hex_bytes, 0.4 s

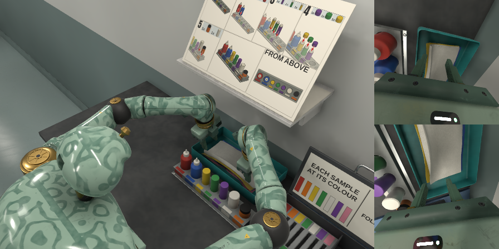R 231 869 733, 16 97 17, 70 -23 67, 46. L 88 869 891, 18 97 17, 71 -24 66, 46. Base. Camera 962, 0 66 75, 100 0 0

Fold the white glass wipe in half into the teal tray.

8008047CA7C48028009428008057C57C6803801943800800800
